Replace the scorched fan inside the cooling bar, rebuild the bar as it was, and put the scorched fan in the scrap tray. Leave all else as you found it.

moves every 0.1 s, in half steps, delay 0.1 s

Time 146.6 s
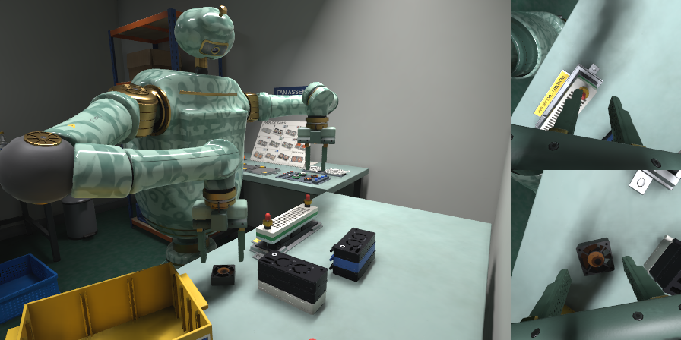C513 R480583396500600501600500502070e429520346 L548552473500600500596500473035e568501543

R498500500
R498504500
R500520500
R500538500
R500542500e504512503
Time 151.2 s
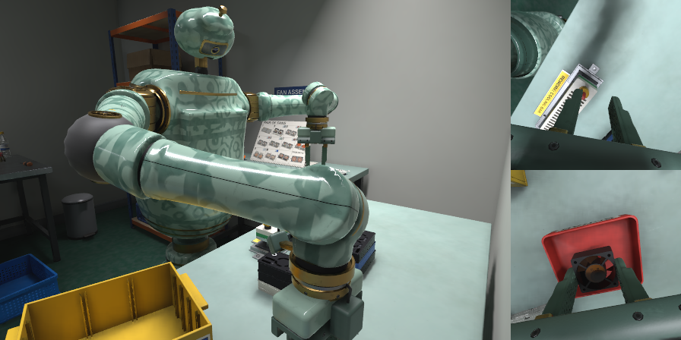C513 R515585323500600501574499567049e450515348 L548552473500600500596500473035e568501543

R500544500
R498532500
R498522502
R500512502
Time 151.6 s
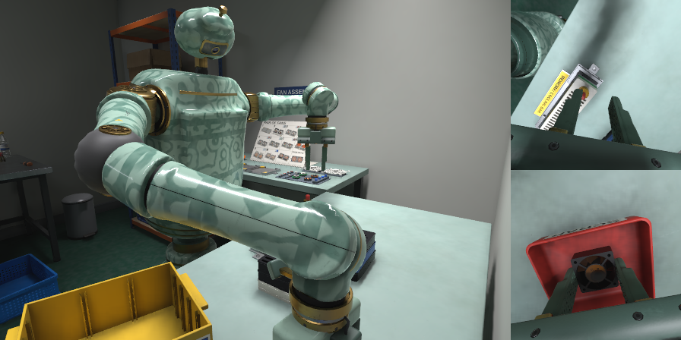C513 R515592323500600501574500567049e451518349 L548552473500600500596500473035e568501543

hold
hold
R500508502500500498513
hold
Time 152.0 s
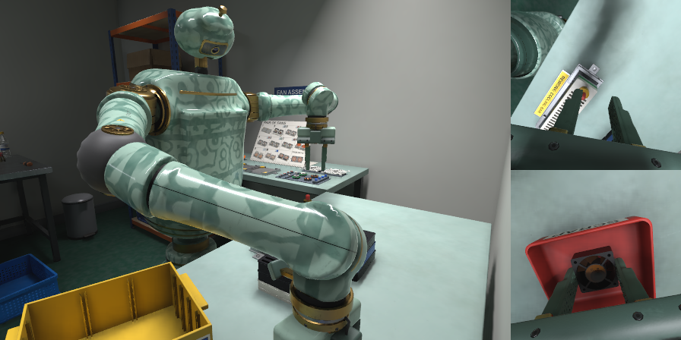C513 R515592323499600500574501567049e452518349 L548552473500600500596500473035e568501543

hold
hold
R498494500
R498482500
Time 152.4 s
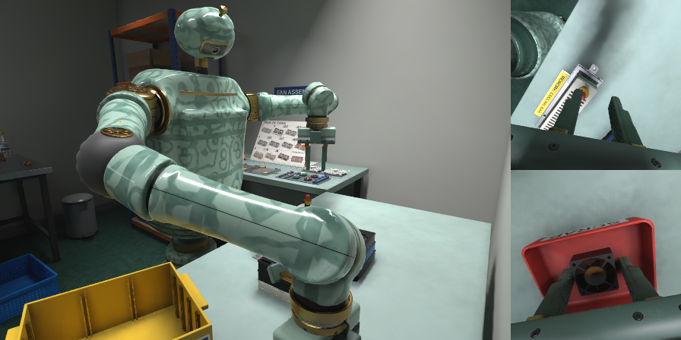C513 R515593323500600500574500568062e451519349 L548552473500600500596500473035e568501543

R500464500
R500446500
R500434500
R498430500
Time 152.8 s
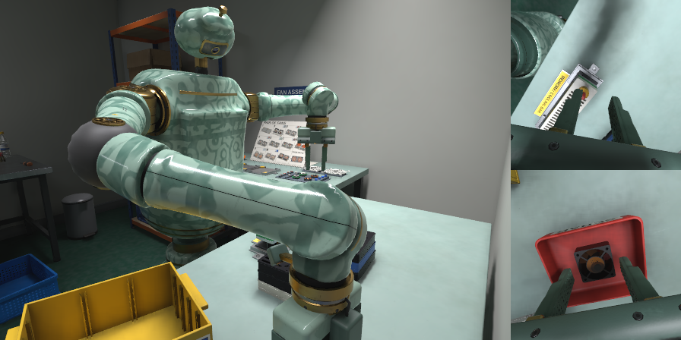C513 R515585323500600500574500568062e450516348 L548552473500600500596500473035e568501543

R498432502
R500442502
R500454500
R498474500
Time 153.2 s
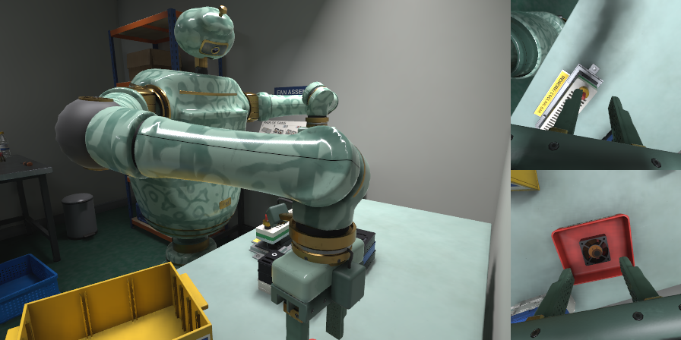C513 R515570323500600500574500567062e448508346 L548552473500600500596500473035e568501543

hold
hold
hold
hold
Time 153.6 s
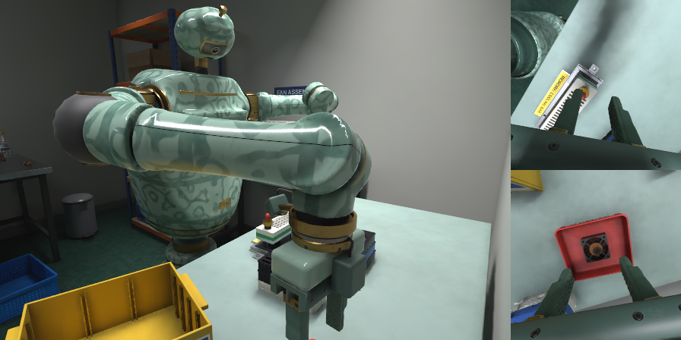C513 R515569323500600500574500567062e448507346 L548552473500600500596500473035e568501543

R500500500
hold
hold
hold
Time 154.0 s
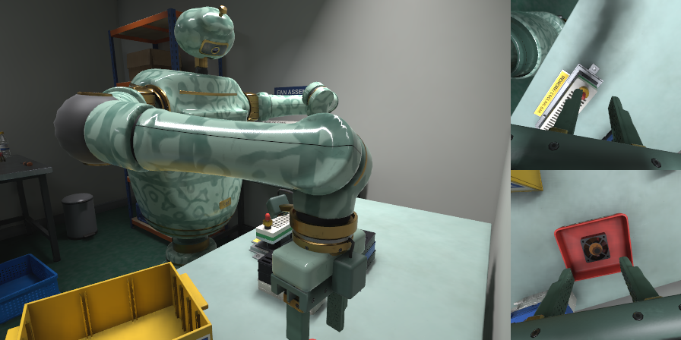C513 R515569323500600500574500567062e448507346 L548552473500600500596500473035e568501543

hold
hold
hold
hold
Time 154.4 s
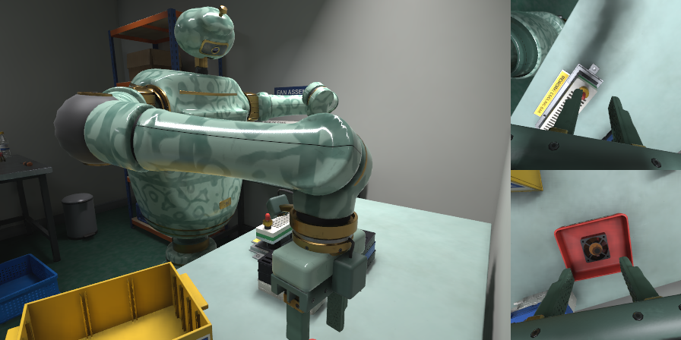C513 R515569323500600500574500567062e448507346 L548552473500600500596500473035e568501543

done
